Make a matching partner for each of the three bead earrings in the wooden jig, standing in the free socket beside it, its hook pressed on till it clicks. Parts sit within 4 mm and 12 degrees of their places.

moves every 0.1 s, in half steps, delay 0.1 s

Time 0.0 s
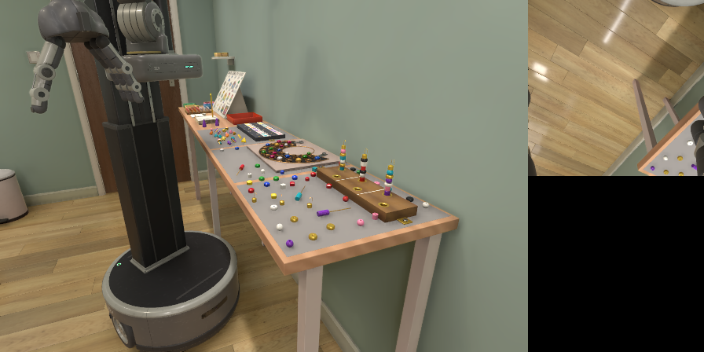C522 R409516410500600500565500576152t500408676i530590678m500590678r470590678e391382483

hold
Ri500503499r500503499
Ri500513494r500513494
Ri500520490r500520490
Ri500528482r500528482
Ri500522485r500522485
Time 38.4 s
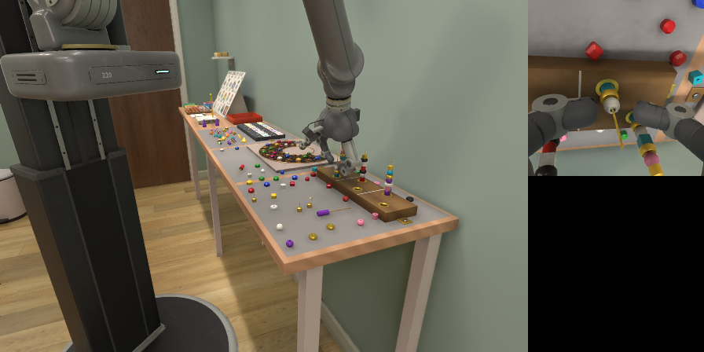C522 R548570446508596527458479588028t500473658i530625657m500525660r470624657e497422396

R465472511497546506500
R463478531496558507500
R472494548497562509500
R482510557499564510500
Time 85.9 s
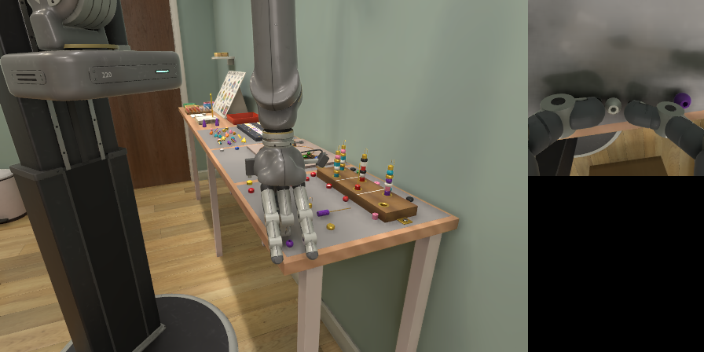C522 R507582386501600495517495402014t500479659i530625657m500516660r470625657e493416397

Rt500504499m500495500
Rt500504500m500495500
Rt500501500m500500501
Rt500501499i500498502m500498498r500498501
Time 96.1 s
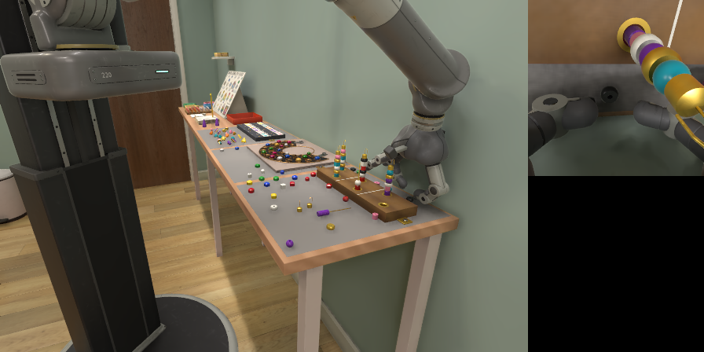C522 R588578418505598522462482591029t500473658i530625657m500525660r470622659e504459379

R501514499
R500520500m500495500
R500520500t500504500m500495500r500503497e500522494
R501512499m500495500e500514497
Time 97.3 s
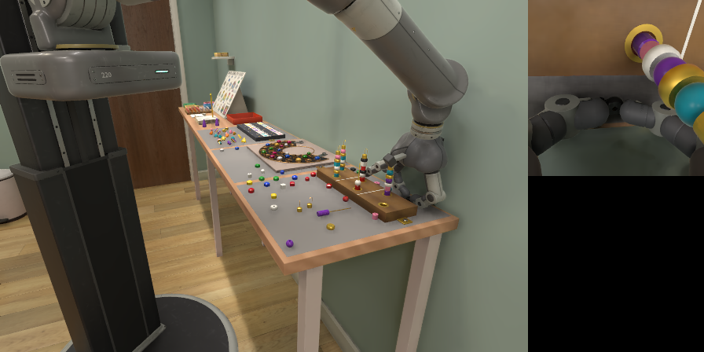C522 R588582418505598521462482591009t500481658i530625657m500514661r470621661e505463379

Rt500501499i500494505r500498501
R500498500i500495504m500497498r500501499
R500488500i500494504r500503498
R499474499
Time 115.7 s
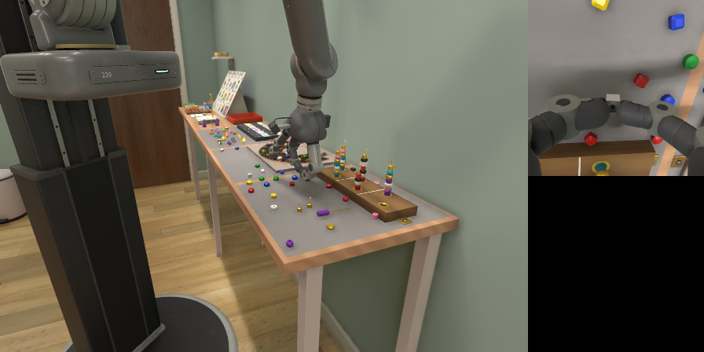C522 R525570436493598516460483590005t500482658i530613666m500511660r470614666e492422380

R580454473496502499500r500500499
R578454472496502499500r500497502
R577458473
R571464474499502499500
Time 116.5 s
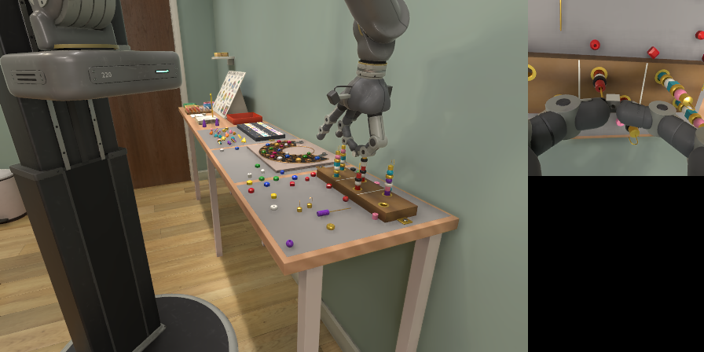C522 R556553425495599513462486591005t500482658i530611668m500511660r470611668e492424376

R504508498
hold
hold
hold
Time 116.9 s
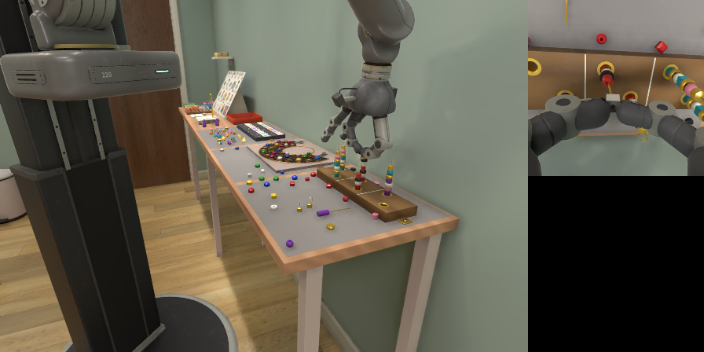C522 R557555424495599512462487592005t500482658i530611668m500511660r470611668e493425377

R500508500493500496500
R499516501487500491500
R499516504490500493500
R499516501
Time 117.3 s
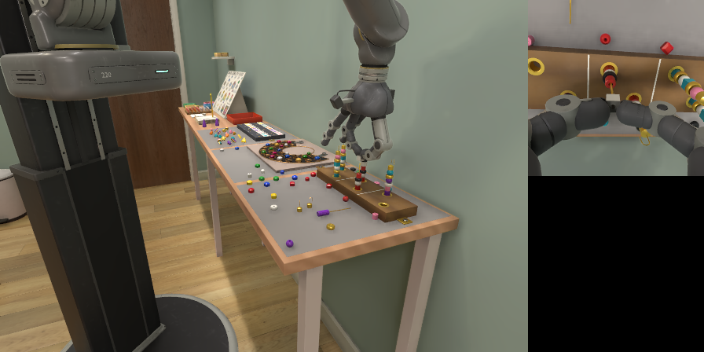C522 R558556424498600508462492592005t500482658i530611668m500511660r470611668e494424380

R500524497
R500530497
R499528501
R500520503
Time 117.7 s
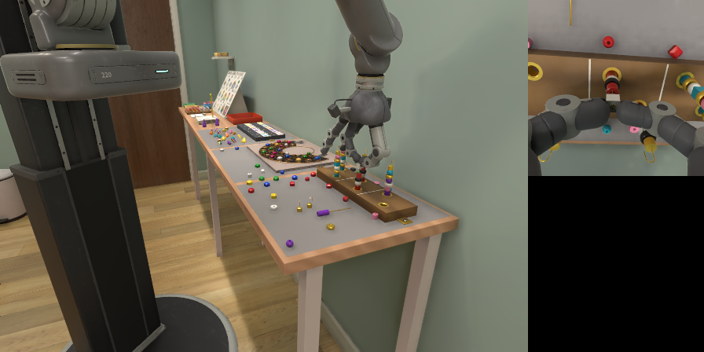C522 R557562424499600506462494592005t500482658i530611668m500511660r470611668e496426382

R500510500
hold
hold
hold
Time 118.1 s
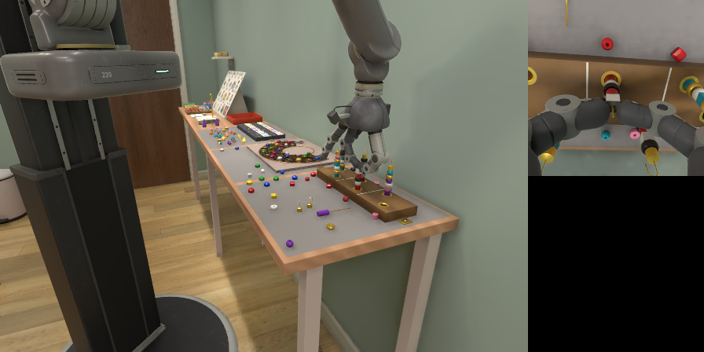C522 R557564424499600506462494592005t500482658i530611668m500511660r470611668e497428382

Rt500501500m500498499
Rt500500501m500499500
Rt500498500m500502500
Rt500497500m500503500
Rt500495500m500505500
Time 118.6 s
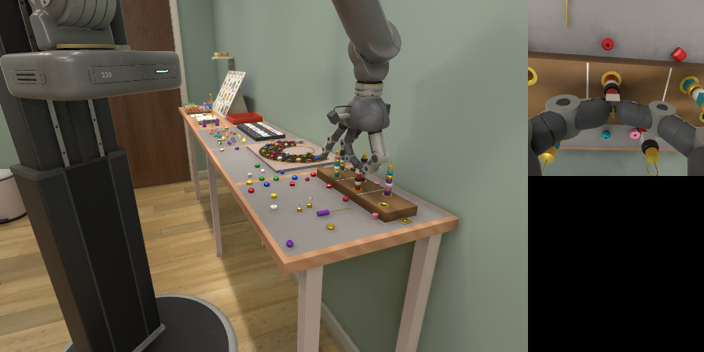C522 R557564424499600506462494592005t500482658i530611668m500511660r470611668e496428382

Rt500489500i500506496m500513500r500506496
Rt500493500i500510493r500510493
Ri500511492r500511492
Ri500508493r500508493
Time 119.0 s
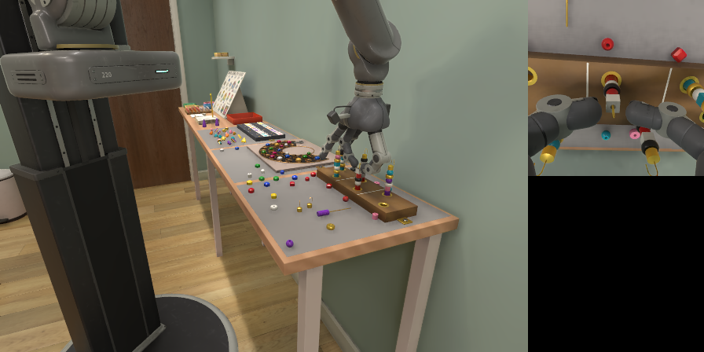C522 R557564424499600506462494592023t500474658i530616664m500521660r470616664e496428382

Ri500504496
Ri500503497r500504496
Ri500505496
Rr500505496
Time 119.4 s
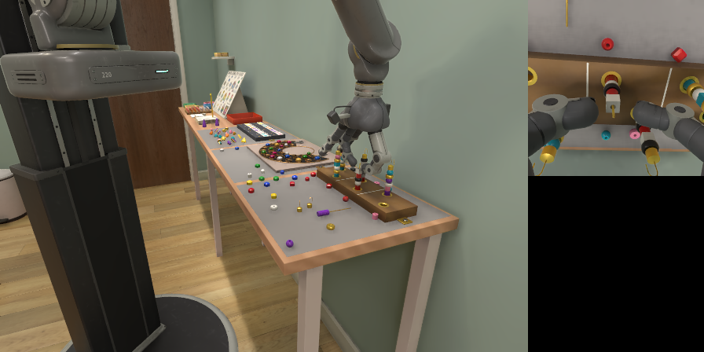C522 R557564424499600506462494592028t500473658i530620661m500525660r470620661e496428382

Rr500505496
R500492500i500501499
R500480500r500501499
R500460508501500499500r500501499
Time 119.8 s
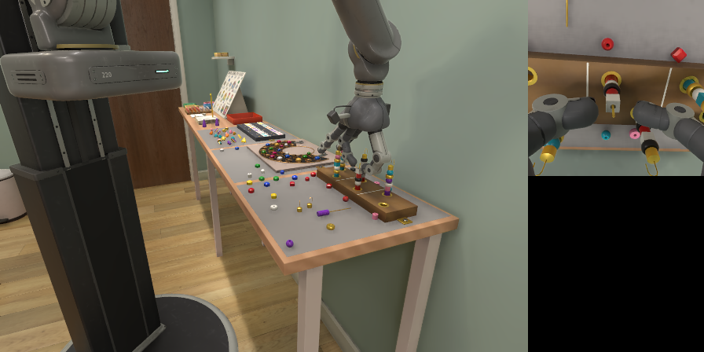C522 R557564424499600506462494592028t500473658i530625657m500525660r470624658e496427382

R501438523503498497500
R506438549506498497500
R510460580506498497500
R515486601506498497500e515510539
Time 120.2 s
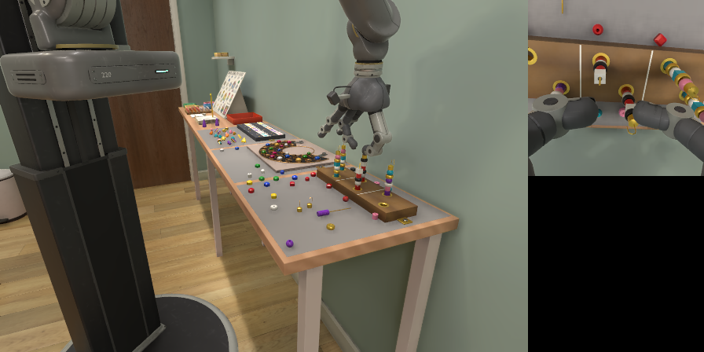C522 R558552430501600508461493592028t500473658i530625657m500525660r470623658e493421383

R515502607507498496500
R514510608507496496500
R512510607505496494500
R513516606505498494500
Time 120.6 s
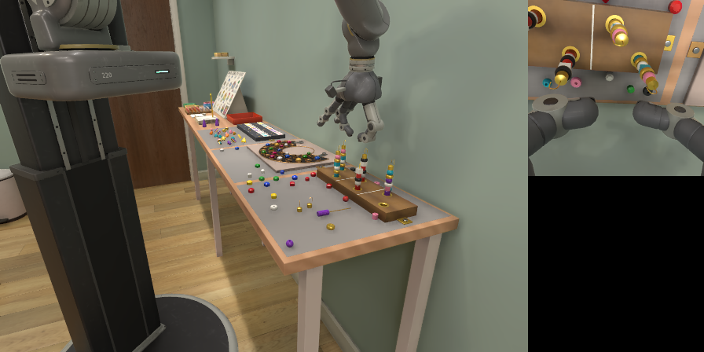C522 R562552453504599513459490591028t500473658i530625657m500525660r470623658e498425393

R513526603508498494500
R510546586508498494500
R508570559507498496500
R504580534507498496500
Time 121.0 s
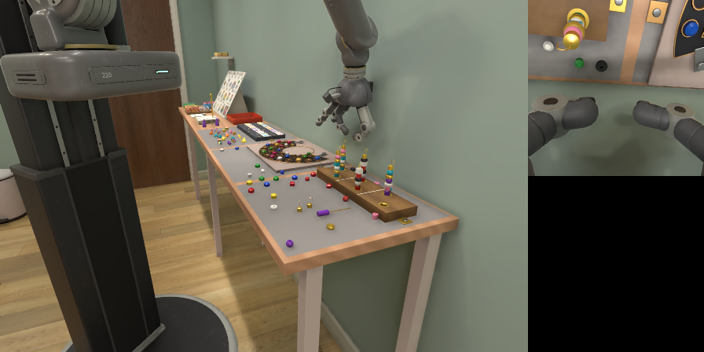C522 R564558475507598517457488589028t500473658i530625657m500525660r470623658e503433406

R503574511
R500556500
R500538497
R500520497
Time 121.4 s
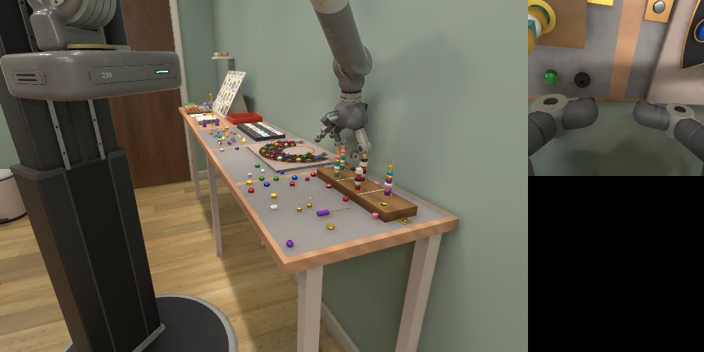C522 R565573480508598520456486589028t500473658i530625657m500525660r470623658e506444410

hold
hold
hold
hold
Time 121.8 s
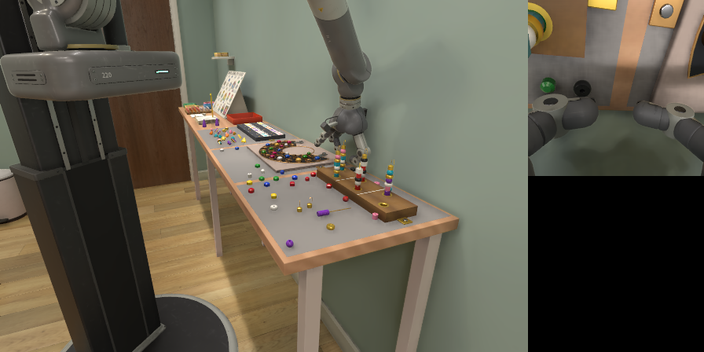C522 R565576480509598520456486589028t500473658i530625657m500525660r470623658e507446411

R501510499
R503518500
R503518500
R503512500
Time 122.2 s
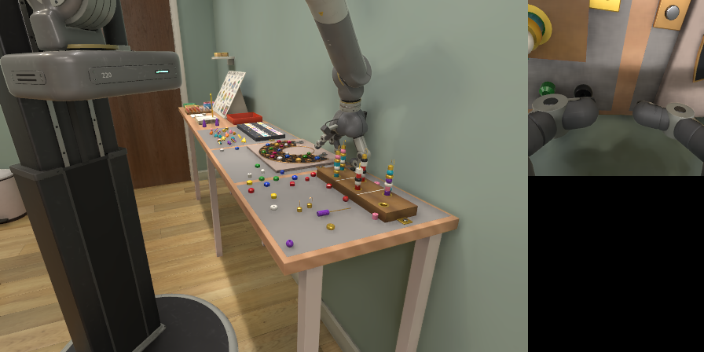C522 R566579479509598520456486589028t500473658i530625657m500525660r470623658e507447411

R499510499
R494508500
R489504500
R483502501
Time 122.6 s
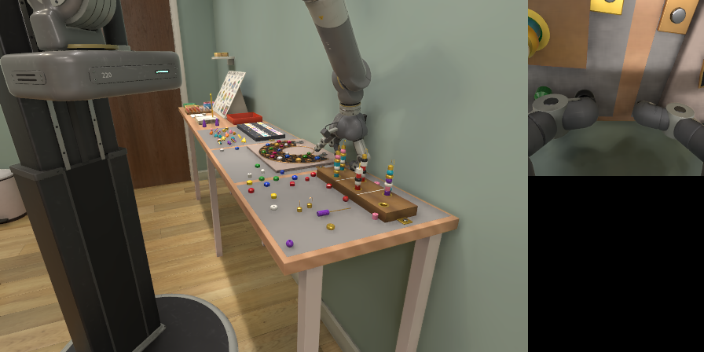C522 R565580479509598520456486589028t500473658i530625657m500525660r470623658e507449411

R480502501
R479502502
R483502501
R486502500t500499501
